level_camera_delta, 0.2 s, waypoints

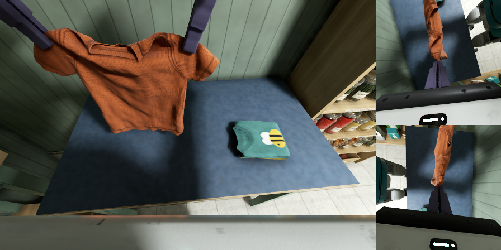R 5 127 276, -31 95 8, 5 -7 100, 3. L -271 127 291, 31 95 6, -5 8 -100, 3. Base. Head 0 54. Camera 480, 0 81 58, 100 0 0

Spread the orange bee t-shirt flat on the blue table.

R502494500498501501497 L498494500498501500497 B500500500
